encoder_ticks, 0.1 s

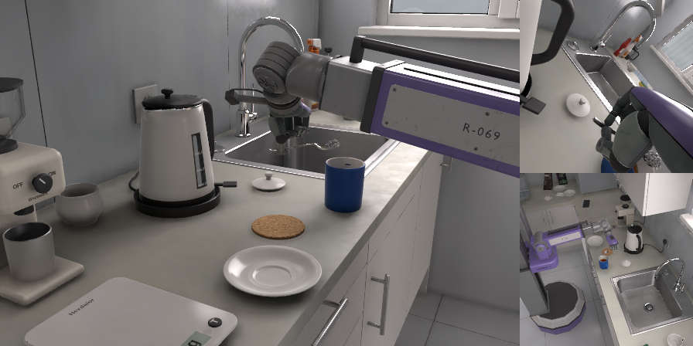R joints 5 99 55 -41 -83 64, 625 -170 115, -2 -13 -99, 33 -93 12, 0, tips 17 38 104, 19 54 103, 7 33 75, -8 29 68, -17 31 60. Torso joints 569. Camera 209 697 407, 45 -83 -33, -88 -48 0
2103,3174,55,1580,1108,2775,0,17,38,104,19,54,103,7,33,75,-8,29,68,-17,31,60,569

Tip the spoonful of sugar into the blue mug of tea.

2130,3166,59,1565,1076,2816,0,18,41,102,20,52,101,7,32,75,-8,29,66,-16,31,61,569
